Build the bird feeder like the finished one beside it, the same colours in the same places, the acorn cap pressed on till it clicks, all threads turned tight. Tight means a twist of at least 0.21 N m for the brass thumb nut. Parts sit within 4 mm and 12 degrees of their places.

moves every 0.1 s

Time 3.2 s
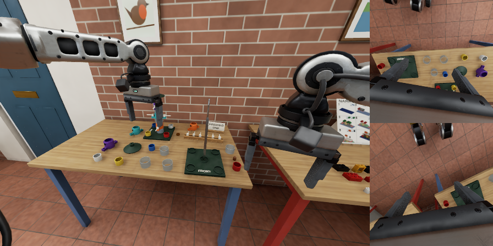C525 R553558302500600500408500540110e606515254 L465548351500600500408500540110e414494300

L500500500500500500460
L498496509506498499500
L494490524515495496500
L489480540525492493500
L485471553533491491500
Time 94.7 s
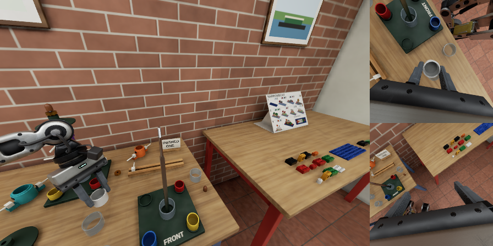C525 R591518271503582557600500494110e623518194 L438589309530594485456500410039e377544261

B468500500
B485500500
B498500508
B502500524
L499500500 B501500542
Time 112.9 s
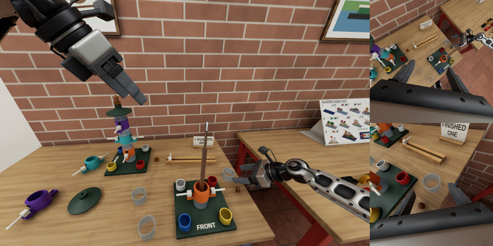C525 R560611352440562551564500577082e605561255 L470518324540582542573500431079e392518294

R485516513
R481520517
R482517514
R488511510
R495506505
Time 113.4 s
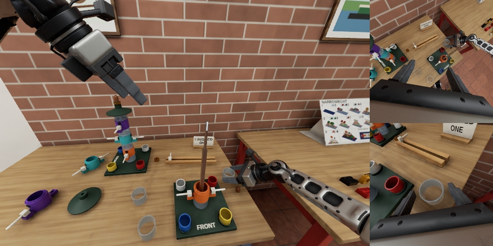C525 R552620359440562551564500577082e594566262 L470518324540582542573500431079e392518294

R497503503500500500469
R499501501
hold
hold
R501499500
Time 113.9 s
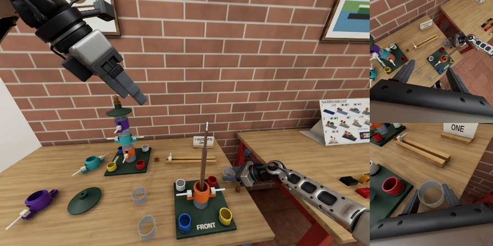C525 R551621359440562551564500577054e593567263 L470518324540582542573500431079e392518294

R500491500
R499478500
R498459499500499500500 L500500500
R495445496500497500500
R489438490499494500500
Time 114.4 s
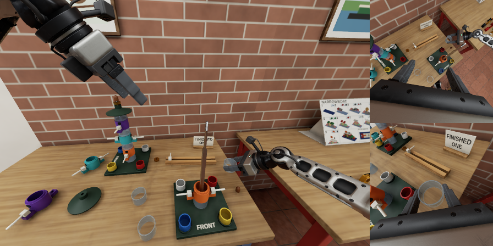C525 R550605359439562550563500578054e599558262 L470518324540582542573500431079e392518294

R483437485499492500500e514463498
R479437483500490500500e510465498
R478438481500488501500e505469500
R477438481500488501500
R478438481500488500500
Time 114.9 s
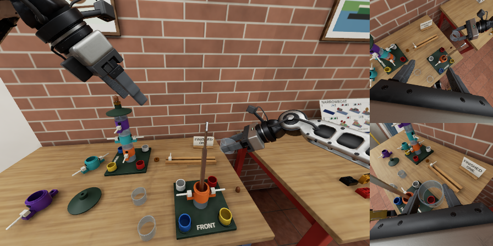C525 R538568349430562536546500589054e603540262 L470519324540582542573500431079e392518294

R477438481500488500500
R477438481500489500500
R478439481500489500500
R478440480500488501500
R477445480500489501500
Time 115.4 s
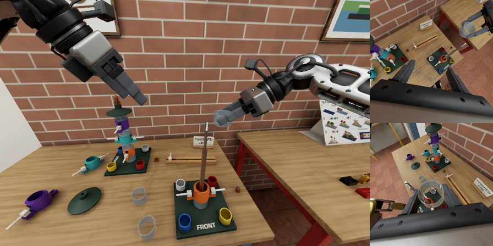C525 R526535338424562520526500597054e599525265 L470519324540582542573500431079e392518294

R477453480500491500500
R476474479500494500500
R475496479500496500500
R479518483e507506496
R486535488e510513496
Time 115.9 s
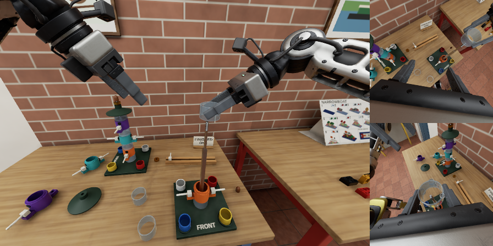C525 R514530328423562514518500598054e596519265 L470518324540582542573500431079e392518294

R494549494e512521496
R498557498
R500560499
R500560500
R501560500
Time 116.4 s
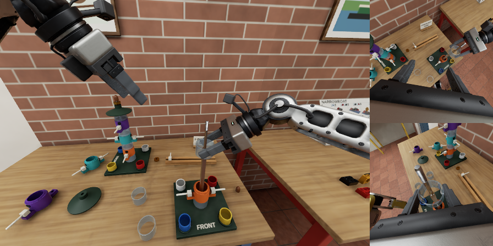C525 R513561327423562514518500598054e601534264 L470518324540582542573500431079e392518294

R501561500
R500560499
R500556499
R500543500
R500528500
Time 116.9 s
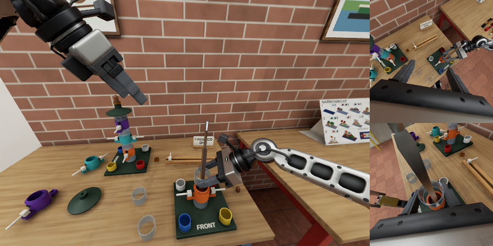C525 R513587326422562514518500598054e601550263 L470518324540582542573500431079e392518294

R500514500
hold
hold
hold
hold
R501506501
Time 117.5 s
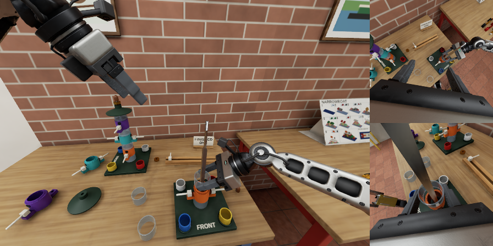C525 R513591326423562514518500598054e601552263 L470518324540582542573500431079e392518294

R501512501
R501514501
R500512500
R500507500
hold
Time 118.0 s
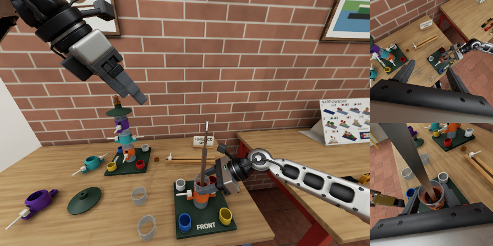C525 R513597327423562514518500598054e600555263 L470518324540582542573500431079e392518294

hold
R501501500499500500524
hold
hold
R499500500
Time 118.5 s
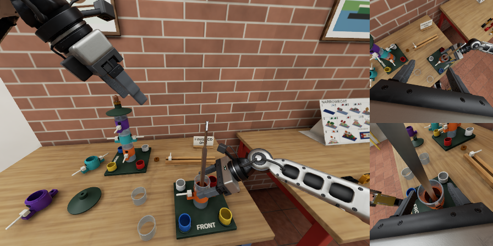C525 R513597327423562513518501598078e600555263 L470518324540582542573500431079e392518294

R503497500e503494499 L498504501499500500505
R510492499 L494512503499499501500
R521483497500501499500 L487525507498498502500
R533473494500503498500 L478538512498496502500
R543466492499507494500 L470547516497493502500
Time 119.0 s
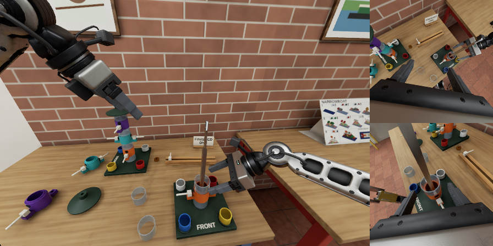C525 R524588325425564516521500598078e606550258 L463531328536584541576499435084e388526291

R548463491497513488500 L464548519497490502500
R549463489495518485500 L459546522498487502500
R549464484493521485500 L456543524499484501500
R548466479492524486500 L455540525500482501500
R548468473492526488500 L453537526500481501500e492522474
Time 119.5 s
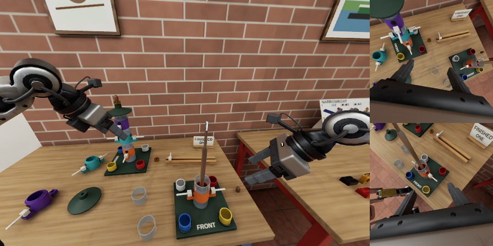C525 R551569316453582531556501583078e618528242 L440555341522586547591500458084e380542276

R546470468493528490500 L450534528501480500500e496519479
R543472462493529492500 L449531529502478500500
R540472459494529495500 L448532529503478500500
R538471458495529497500e506488453 L449532528504478500500
R535467459497527499500 L449534526505479500500
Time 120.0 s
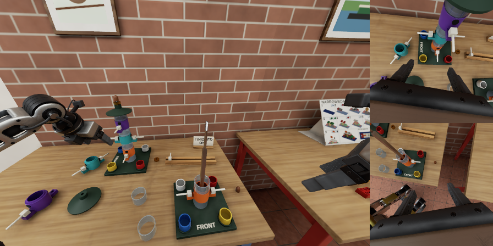C525 R573553295481589540590500543078e623517217 L413573356502584555600500496084e378549266

R531462461500525500500 L450536524507480500500e499508488
R529458464502523500500 L452540521509482501500e500509489
R527454467504520500500 L455543519511484501500e500508488
R525452470505518501500 L458544515513487502500e500508487
R523452474507516501500 L462545510515490503500e501511487
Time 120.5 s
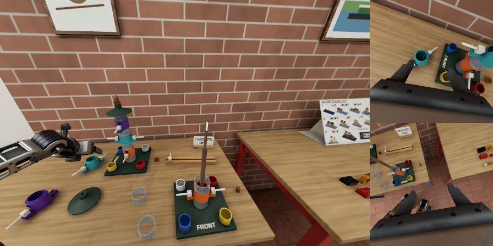C525 R587529277497586551600500505078e624518198 L388596365483572567597500525084e378553259

R518458479506512500500 L471539506514493504500e502514489
R511470486504508500500 L482528504511496503500e503514493
R506483493503504500500 L492515502506498501500
L497506501
L499501500501500500500
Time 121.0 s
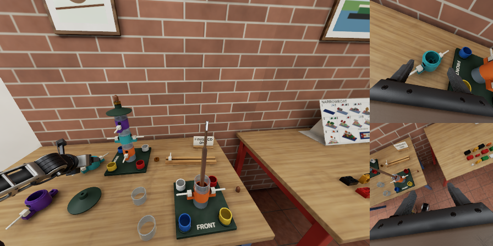C525 R592518272503582557600500494078e623517194 L381607366477562575595500530084e379558256

hold
hold
L499503505
L497508511
L494515520500501501500
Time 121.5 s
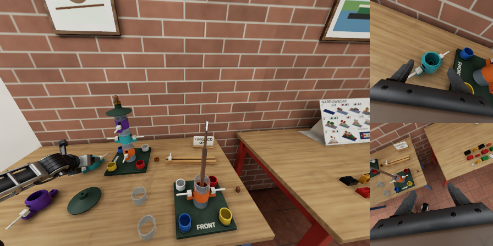C525 R592518272503582557600500495078e623517194 L380609369477562575596500529084e379558258

L492518525e501486531
L493515521e501474535
L496510513e501470529
L498507507e502481519
L500504504500500500463e502493511
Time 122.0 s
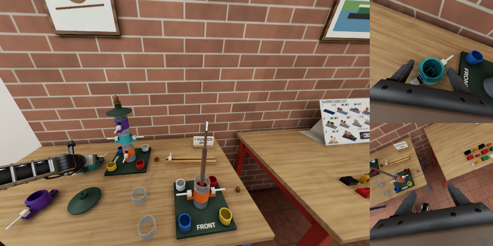C525 R592518272503582557600500495078e623517194 L378616378477561576596500529084e380547273

R500499500
hold
hold
L499498500
L499491500
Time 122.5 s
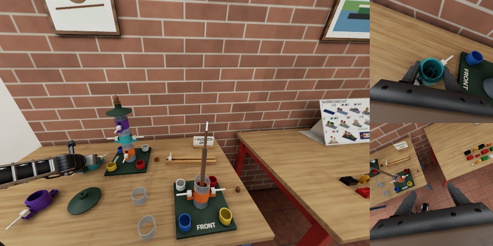C525 R592518272503582557600500495078e623517194 L378616378477561576596500529056e380547274

L500481499e497496492
L503470496
L506464491
L511470480
L518483469
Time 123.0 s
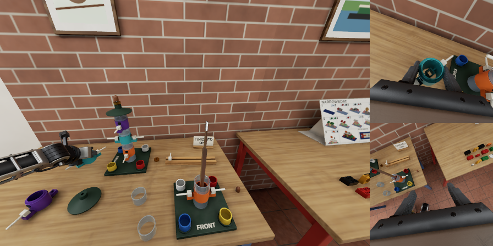C525 R592518272503582557600500495078e623517194 L381601371477562575596501529056e377547264

L526493458500501500500
L534497452500503499500
L541491454500507499500e502507459
L546482461500510500500
L549471471500513500500
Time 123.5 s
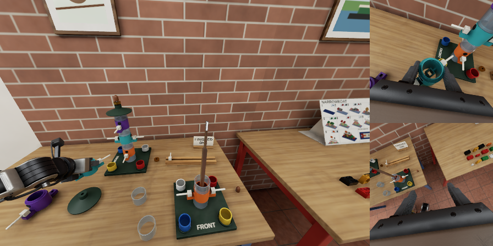C525 R592518272503582557600500495078e623517194 L402594349486562578598501518056e377550243

L550463481500515500500
L548456492500517500500
L546452500500518499500e497489511
L544450506500519499500e497492521
L542449510500519500500e498495532
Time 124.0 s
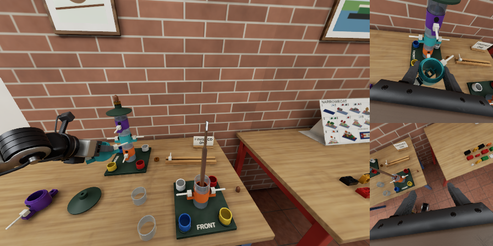C525 R592518272503582557600500495078e623517194 L426569346511562578599500486056e376544245

L540448513500519500500e498495538
L539447514500519499500e501494544
L539448514500520499500e503493546
L541449512501522500500e507490548
L544451509500526500500e512489550
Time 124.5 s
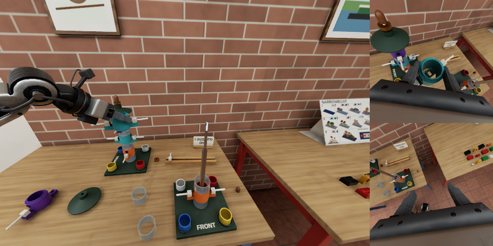C525 R592518272503582557600500495078e623517194 L448541353540562568586500449056e378540269

L547452505500529500500
L551455500500533499500
L554459495500537499500
L557465487501541499500
L558472480501545500500
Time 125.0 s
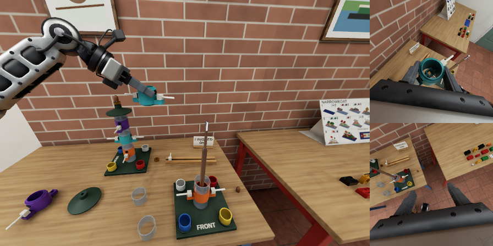C525 R592518272503582557600500495078e623517194 L476519350574562527534500406056e390530295

L557481473500547500500
L555489468500548499500
L552497464500548499500
L549504462500546500500e555493533
L548512465500536500500e549497525
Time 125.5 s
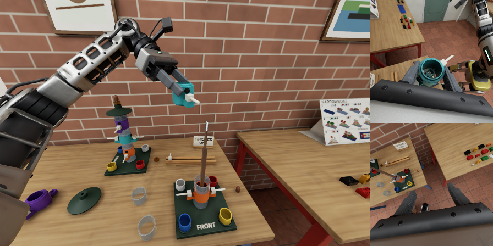C525 R592518272503582557600500495078e623517194 L505517332568562461450499413056e417524317

L546517472500525499500e541501518
L535515482500513499500
L522511490500505500500
L509506496
hold
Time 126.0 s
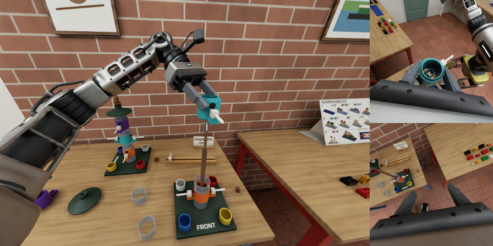C525 R592518272503582557600500495078e623517194 L518523325560562449436499423056e430525322

L500500501
hold
L500501500
L499510499
L499521499
L499537500
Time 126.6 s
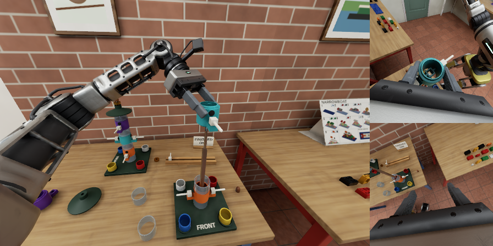C525 R592518272503582557600500495078e623517194 L518529325561562450436500423056e428528322

L500548500
L500542500
L500528500
L500514500501500500500
hold
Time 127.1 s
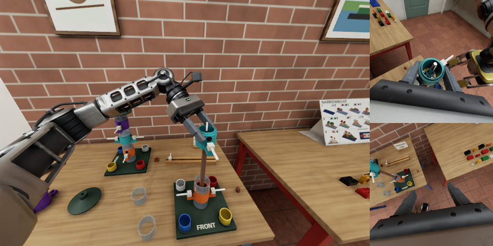C525 R592518272503582557600500495078e623517194 L518546324561562450436500423056e424536322

hold
hold
hold
L500509499
L500521499
L500537500499500499500e493514497
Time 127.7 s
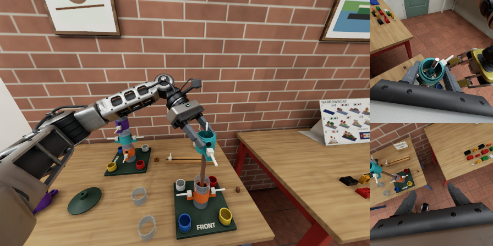C525 R592518272503582557600500495078e623517194 L518552324561562450436500423056e423538321

L500548500e492518496
L500553499500500500500e493518496
L500552500
L500547500
L500540500
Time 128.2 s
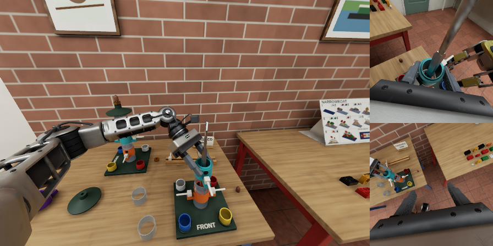C525 R592518272503582557600500495078e623517194 L518578324561561449436500423056e420548319

L500528500
L500516500
L500507500
hold
hold
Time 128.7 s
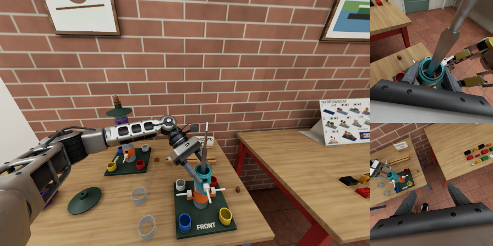C525 R592518272503582557600500495078e623517194 L518584324561561449436500423056e420551319

L500502500500500500524
hold
hold
hold
L499498500
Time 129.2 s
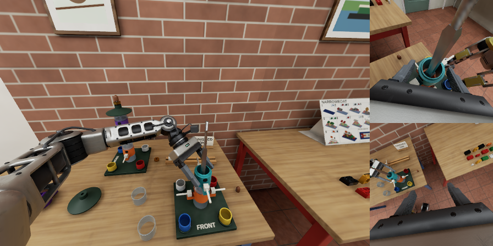C525 R592518272503582557600500495078e623517194 L518585324561561449436500423080e420551319

L494493505
L487487510
L477483512500499500500
L468485509500498500500
L461497496500495500500
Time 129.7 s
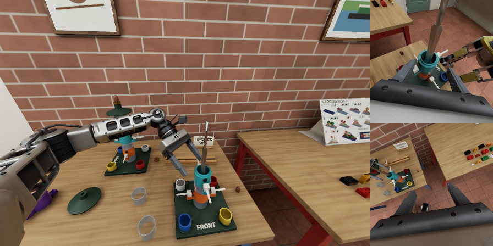C525 R592518272503582557600500495078e623517194 L507578328562561451438501421080e414548316

L457512484500492500500
L452524480500489500500
L448531482500487500503
L445535490499486500500
L444537498499485500500
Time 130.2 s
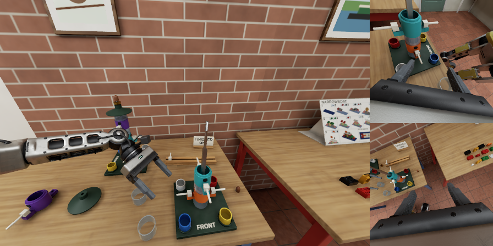C525 R592518272503582557600500495078e623517194 L479593321572561467458500409083e389544294

L443536508500486500500
L443534515500487501500
L445531521500488501500
L449527523500489500500
L461520520500492500500
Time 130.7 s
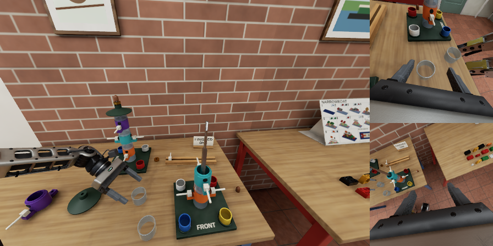C525 R592518272503582557600500495078e623517194 L450609330578561484480500402083e383538283

L475513514500495501500
L489506507
hold
L500500501
hold
L501500500
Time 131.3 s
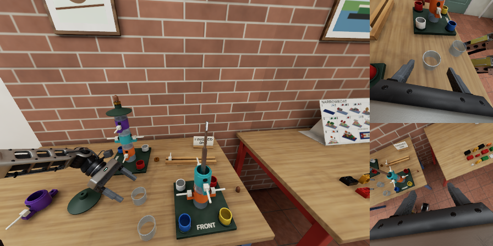C525 R592518272503582557600500495078e623517194 L446612333578561486483500402083e383539283

L505504499
L511508499
L519515498
L525519497
L522517496
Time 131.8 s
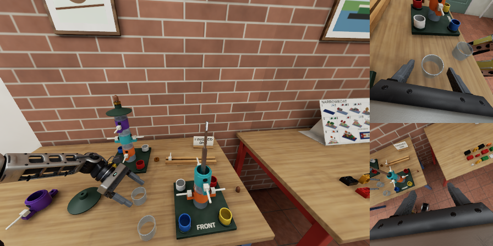C525 R592518272503582557600500495078e623517194 L453617332578561486482500402083e385542287

L514511497
L507506499
L504503499500500500469
hold
hold
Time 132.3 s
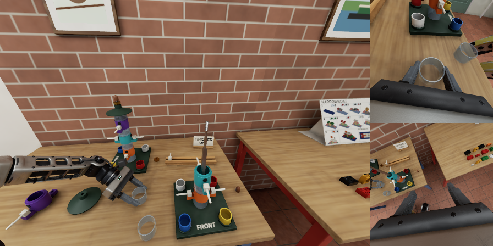C525 R592518272503582557600500495078e623517194 L458621331578561486482500402055e386544288

hold
L500499501
L500491501500500500496
L500479500
L503461499
L508446499500501500500
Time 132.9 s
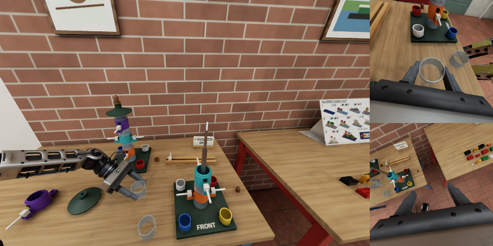C525 R592518272503582557600500495078e623517194 L458612331578561486483500402055e384540285

L517440498500503500500
L526440498500504500500
L531442497500505499500
L534443497500505499500
L535443497499505500500
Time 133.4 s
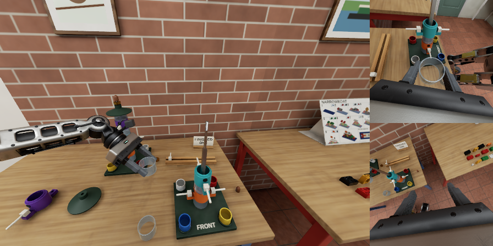C525 R592518272503582557600500495078e623517194 L474577330576562480475500403055e384538285

Re500500499 L535443497499505500500e514506525
L534444497500505499500e518502530
L534443497500506499500e522499533
L534443496500506500500
L535443496500505500500
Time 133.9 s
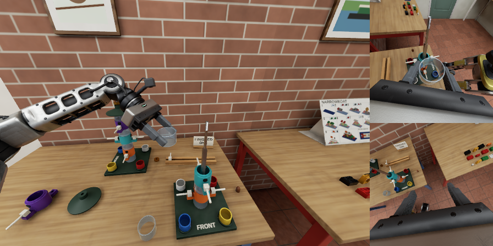C525 R592518272503582557600500495078e623517194 L492546328573562472465500407055e395539302

L535444497500505499500
L535446497500505499500
L536459497500504499500
L536475497500502500500
L534498498500501500500
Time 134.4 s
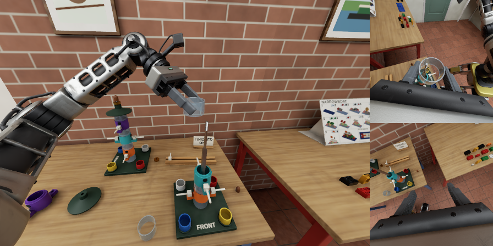C525 R592518272503582557600500495078e623517194 L511525326571562467458500409055e416531318

L530517498
L519536499e502513502
L509548500e491519497
L502555500e486522493
L500558500e487524493
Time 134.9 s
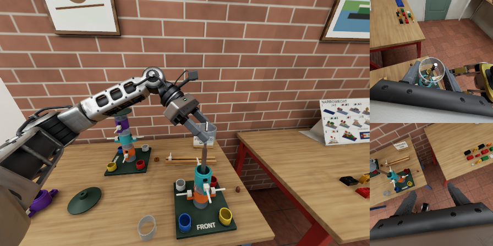C525 R592518272503582557600500495078e623517194 L518548325572562467458500409055e417538319

L500559500e489523493
L500556500e492520494
L499543500
L499527500500500500500
L500513500
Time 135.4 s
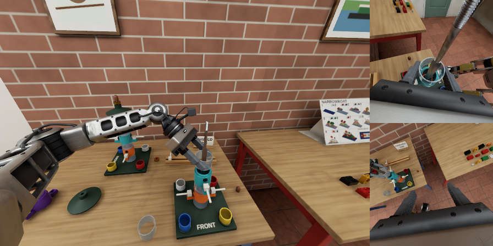C525 R592517272503582557600500495078e623517194 L518570325572561467458500409055e413548316

hold
hold
hold
L500506499
L500512498
L500514498499500500500
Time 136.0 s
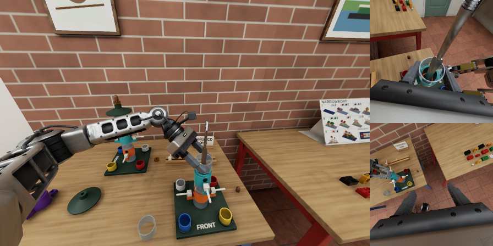C525 R592518272503582557600500495078e623517194 L518573325571562467458500409055e413549315

L500511499
L500507499
hold
hold
L500501500500500500523
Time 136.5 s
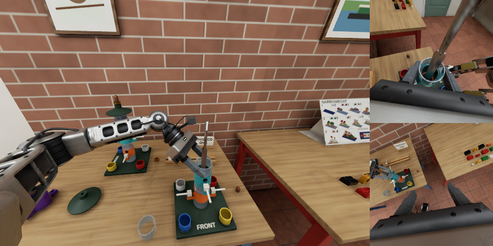C525 R592518272503582557600500495078e623517194 L518576325572561467458500409055e413550315

hold
hold
hold
L496497502
L490492505
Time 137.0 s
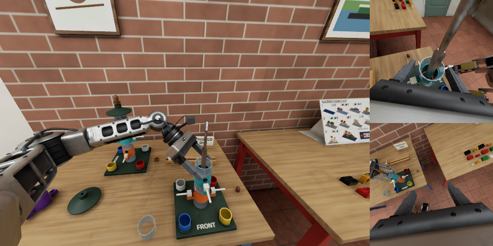C525 R592518272503582557600500495078e623517194 L517576325572561467458500409078e413550315

L482486511500498501500
L473483518501494503500
L471489525502487506500
L476503531503478510500
L481518537502469514500
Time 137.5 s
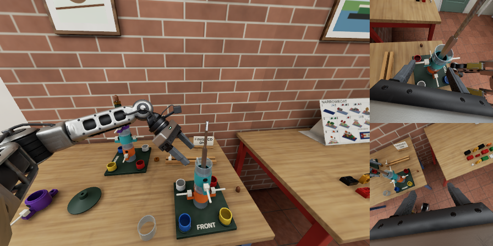C525 R592517272503582557600500495078e623517194 L506571336571568482476499403078e405545310

L481527542501461518500
L479530545498457520460
L478530544496455520460e514494511
L477531543493455519478e522495516
L477531542489455517500
